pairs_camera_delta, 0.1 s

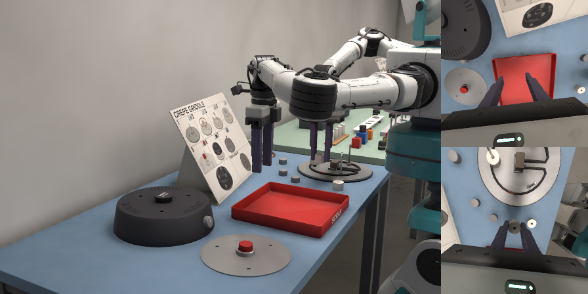R 317 31 1517, 1 97 25, 84 13 -52, 33. L 112 47 1283, 0 97 25, 46 -22 86, 62. Base. Camera 502, 0 -97 -25

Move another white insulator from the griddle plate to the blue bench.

R: position x=-14 y=+51 z=+1 rotation rx=-0.2 ry=-0.2 rz=+0.7 grip=-9 | L: position x=+0 y=+0 z=+0 | base forward=+0 left=+0 turn_left=+0.0
